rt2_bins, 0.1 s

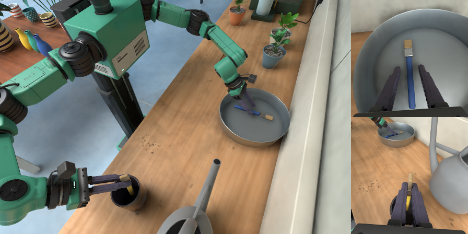R 412 -436 1096, 50 60 -62, 76 -65 -1, 9. L 651 90 933, 65 0 -76, 0 -100 1, 40. Camera 629 -470 1584, -33 47 -82, 88 48 -8

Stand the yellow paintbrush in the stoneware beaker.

0 128 128 116 128 128 128 255 130 128 125 128 128 128 128
